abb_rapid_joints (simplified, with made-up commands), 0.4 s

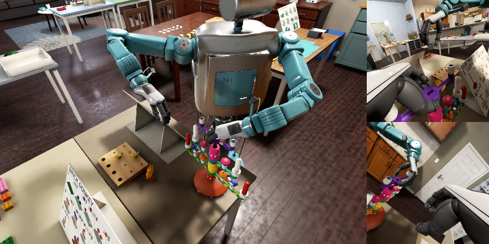R joints 59 106 -49 126 116 -39 -19, 398 -354 1144, 22 15 -96, 79 56 26, 38, tips 15 20 125, 21 73 125, 4 73 125. L joints 76 -1 -63 64 100 -70 -11, 433 -153 1066, -49 -23 -84, -27 96 -10, 34, tips 15 -21 124, 21 -71 125, 4 -71 125. Torso joints 351. Base. Camera 959 -301 1628, -74 4 -67, 8 100 -3
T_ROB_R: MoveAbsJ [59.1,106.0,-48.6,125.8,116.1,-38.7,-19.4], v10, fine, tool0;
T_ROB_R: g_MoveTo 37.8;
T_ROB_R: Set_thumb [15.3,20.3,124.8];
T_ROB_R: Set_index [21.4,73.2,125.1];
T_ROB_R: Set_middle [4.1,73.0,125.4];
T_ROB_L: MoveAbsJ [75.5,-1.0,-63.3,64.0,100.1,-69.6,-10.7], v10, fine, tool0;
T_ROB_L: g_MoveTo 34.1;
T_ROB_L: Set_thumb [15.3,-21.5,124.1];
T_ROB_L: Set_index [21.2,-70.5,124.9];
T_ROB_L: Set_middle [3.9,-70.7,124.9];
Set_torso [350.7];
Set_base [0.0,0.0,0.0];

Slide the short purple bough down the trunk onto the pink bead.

T_ROB_R: MoveAbsJ [59.1,106.1,-48.6,125.8,116.1,-38.7,-19.5], v10, fine, tool0;
T_ROB_R: Set_thumb [15.0,20.2,124.8];
T_ROB_R: Set_index [21.3,73.3,125.1];
T_ROB_R: Set_middle [4.1,73.1,125.3];
T_ROB_L: MoveAbsJ [74.8,-0.9,-63.9,63.7,100.1,-69.0,-11.5], v30, fine, tool0;
T_ROB_L: g_MoveTo 19.5;
T_ROB_L: Set_thumb [17.5,-47.7,116.6];
T_ROB_L: Set_index [20.5,-54.3,120.5];
T_ROB_L: Set_middle [4.7,-62.5,122.7];
Set_base [0.0,0.1,0.0];
